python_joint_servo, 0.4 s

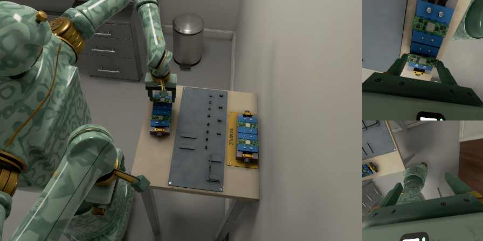R joints 136 54 -96 125 -99 120 -148, 348 -212 1155, 0 0 -100, 0 -100 0, 110. L joints 113 61 -122 130 107 -84 7, 370 261 909, 0 0 -100, -100 -8 0, 75. Torso joints 308. Base. Camera 525 -419 1804, -6 55 -83, 99 13 1
right.servo_j([2.368, 0.936, -1.668, 2.187, -1.721, 2.095, -2.587])
right.gripper.move(0.110)
left.servo_j([1.975, 1.065, -2.136, 2.276, 1.863, -1.461, 0.124])
left.gripper.move(0.075)
torso.move(0.308)
base.move(0.000, 0.000, 0.000)

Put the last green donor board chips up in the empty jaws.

left.servo_j([1.968, 1.061, -2.137, 2.275, 1.855, -1.458, 0.127])
left.gripper.move(0.072)
